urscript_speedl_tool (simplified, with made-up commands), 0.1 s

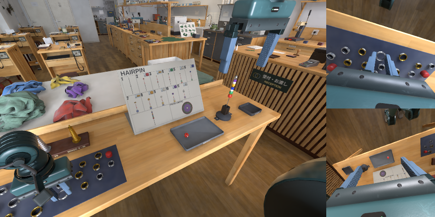R 195 105 329, 0 100 0, -93 0 -36, 110. L -304 444 183, -1 100 1, -87 0 -50, 26. Base. Camera 476, 0 59 81, 100 0 0

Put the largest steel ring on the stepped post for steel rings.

right: speedl(in_tool([0.000, 0.000, 0.000, 0.00, 0.00, 0.00]), a=5)
right: rq_move(0)
left: speedl(in_tool([-0.158, 0.045, -0.116, 0.00, 0.00, 0.00]), a=5)
left: rq_move(219)
set_base([0.000, 0.000, 0.00])
